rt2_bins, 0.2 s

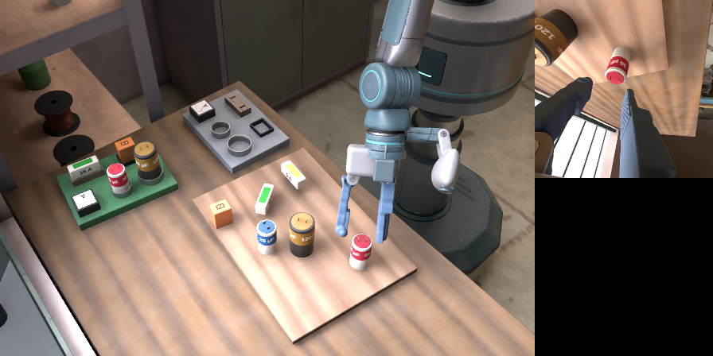R 624 285 109, 44 38 -81, -65 76 0, 49. Camera 1159 647 944, -43 -52 -74, -75 66 -3

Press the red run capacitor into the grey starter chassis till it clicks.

0 129 128 117 127 127 130 117
